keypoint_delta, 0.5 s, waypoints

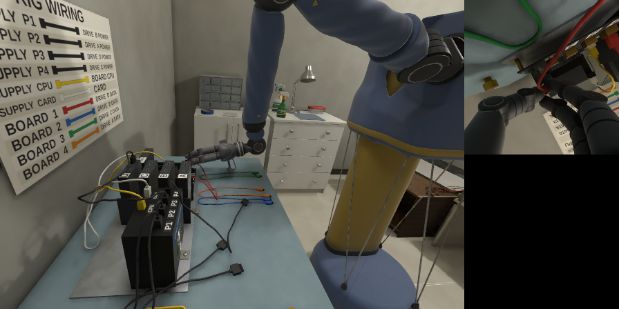R -134 363 736, -96 25 -12, -3 -52 -85, 0, tips 0 -7 175, 15 15 180, -15 7 177. Base. Camera 1231, 3 41 91, 100 -7 0

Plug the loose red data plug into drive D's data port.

R498486496503510507501506499t500502499i500494498m500499499 B500500500
